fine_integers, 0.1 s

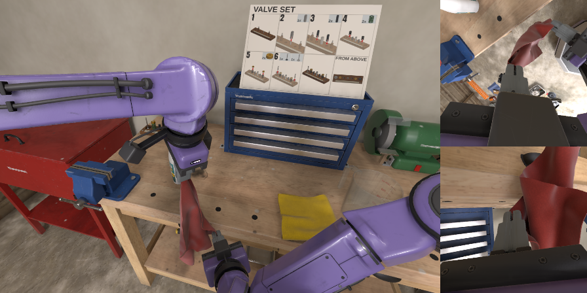R 439 77 922, 83 36 -43, -45 89 -12, 2. L 438 149 1144, 22 20 -95, -74 -60 -30, 2. Base. Head 10 35. Camera 137 16 1437, 81 14 -57, 18 -98 0
43895,7682,92223,-5443,19476,1713,182,43752,14880,114384,-25761,12219,-1689,159,0,0,0,1762,6094

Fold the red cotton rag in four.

43529,6087,93994,-7057,19895,897,0,43844,15294,113746,-24842,13185,-1861,0,-14,0,3,1757,6097
